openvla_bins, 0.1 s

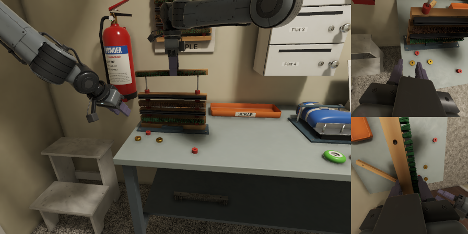R -5 -184 738, 5 92 38, -14 38 -91, 44. L -202 -22 688, 28 42 86, 92 14 -37, 36. Base. Camera 402, -3 -91 -41

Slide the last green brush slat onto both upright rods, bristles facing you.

128 131 129 128 128 128 78 128 128 128 128 128 128 97 128 128 128
